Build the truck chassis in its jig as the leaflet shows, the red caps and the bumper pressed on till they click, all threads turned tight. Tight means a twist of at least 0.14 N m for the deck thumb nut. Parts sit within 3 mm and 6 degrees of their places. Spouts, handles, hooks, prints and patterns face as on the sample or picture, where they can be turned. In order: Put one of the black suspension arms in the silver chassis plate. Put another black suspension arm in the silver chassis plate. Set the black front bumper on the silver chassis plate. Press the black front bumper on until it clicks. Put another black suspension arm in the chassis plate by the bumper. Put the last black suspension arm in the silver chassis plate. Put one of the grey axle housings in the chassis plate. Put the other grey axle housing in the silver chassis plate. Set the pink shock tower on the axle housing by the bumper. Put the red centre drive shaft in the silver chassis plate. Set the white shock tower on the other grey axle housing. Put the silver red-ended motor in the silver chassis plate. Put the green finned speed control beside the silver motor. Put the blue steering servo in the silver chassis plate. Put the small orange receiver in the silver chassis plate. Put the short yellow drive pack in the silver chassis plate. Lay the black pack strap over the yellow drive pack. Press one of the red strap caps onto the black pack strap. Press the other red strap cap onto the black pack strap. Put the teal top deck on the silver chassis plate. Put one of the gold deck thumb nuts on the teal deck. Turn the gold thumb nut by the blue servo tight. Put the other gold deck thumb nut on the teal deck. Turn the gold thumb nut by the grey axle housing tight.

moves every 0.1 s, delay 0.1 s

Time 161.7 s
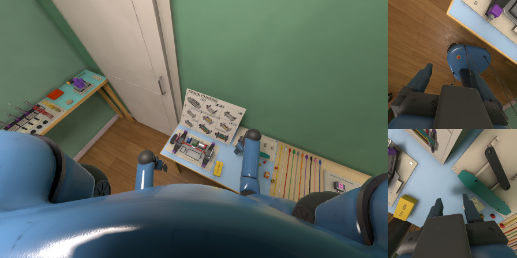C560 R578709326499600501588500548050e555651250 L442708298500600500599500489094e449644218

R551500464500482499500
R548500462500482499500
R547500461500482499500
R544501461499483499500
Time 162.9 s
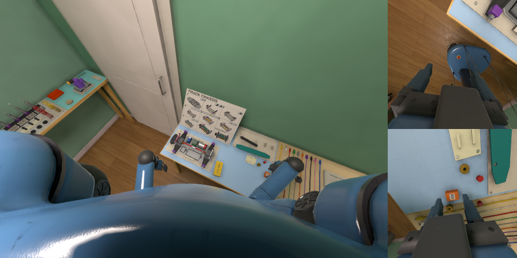C560 R619715291499600500550500587050e556651243 L442708298500600500599500489094e449644218

R500501500
hold
hold
R500499500
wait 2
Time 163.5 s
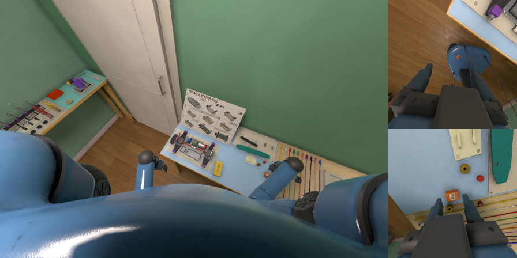C560 R619716291500600500550500587050e556651243 L442708298500600500599500489094e449644218

hold
R500503500
R500507500500501499500
R501512500
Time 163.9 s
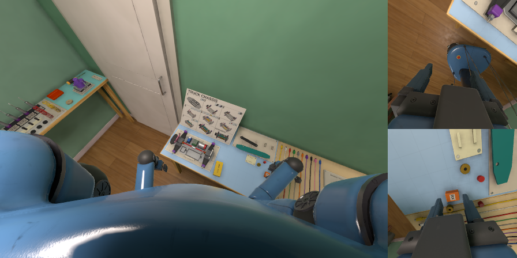C560 R619717291500600500550500587050e556651243 L442708298500600500599500489094e449644218

R500516500500501500500
R500513500
R500508500
R500504500
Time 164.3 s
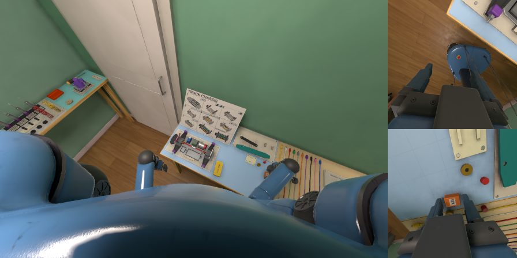C560 R619723291500600500551500586050e556651243 L442708298500600500599500489094e449644218

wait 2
R500499500500500500460
R500500500500500500460
R501500500500500500460
hold
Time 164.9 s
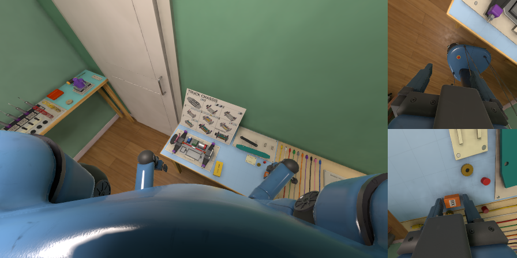C560 R619723291500600500551500586050e556651244 L442708298500600500599500489094e449644218

R500500500500500500464
hold
hold
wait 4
R500494500
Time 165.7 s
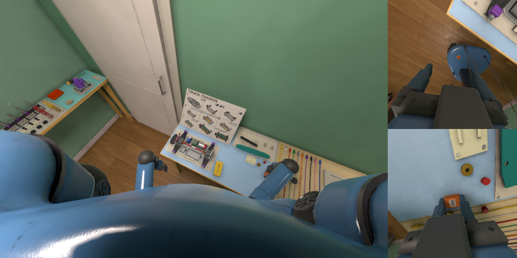C560 R619723291500600500551500586035e556651244 L442708298500600500599500489094e449644218

R500487500
R498477500
R494468501
R485461504
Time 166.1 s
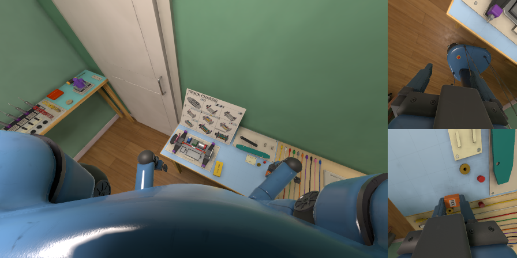C560 R619716291500600500551500586035e555651243 L442708298500600500599500489094e448644218

R475458508
R462462512500499501500
R452469515500499502500
R445480517500499502500
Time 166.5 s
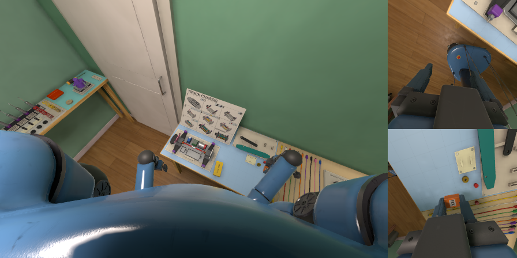C560 R605698295500600500551500586035e551651239 L442708298500600500599500489094e448644218

R441490519500499502500
R440497519500499502500
R439500519500499502500
R439500519500499502500
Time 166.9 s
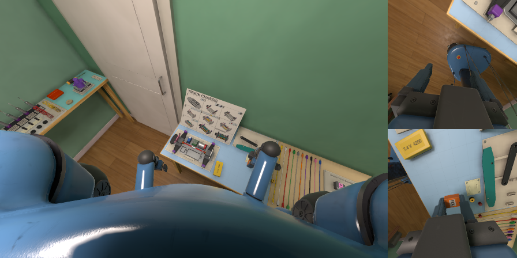C560 R580694304499600499549501587035e549651233 L442708298500600500599500489094e449644218

R440500519500499502500
R440501519500499502500
R439501519500499502500
R439500520500499502500
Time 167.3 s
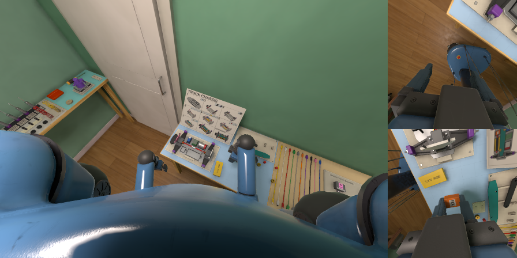C560 R553694312498600499548502588035e552651233 L442708298500600500599500489094e448644218

R439500520500499502500
R439500519500499502500
R439501519500499502500
R439501519500499502500
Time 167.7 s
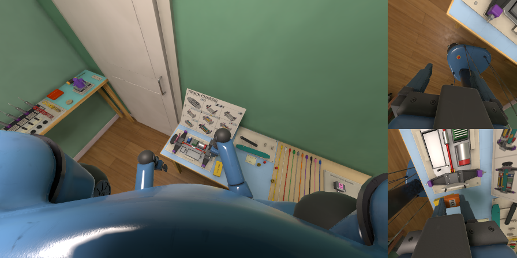C560 R526694320496600499547503588035e552651244 L442708298500600500599500489094e449644218

R439501519500499502500
R439508520500499502500
R440516520
R444527518501499502500
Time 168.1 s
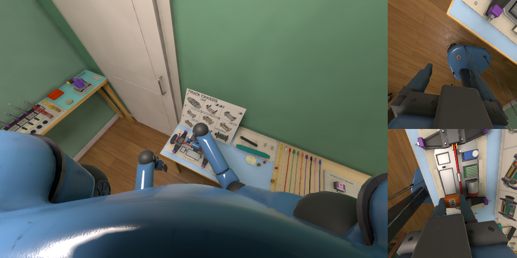C560 R500697329495600498545504589035e543649259 L442708298500600500599500489094e449644218

R451535515
R462538511
R474535508500500501500
R486525504
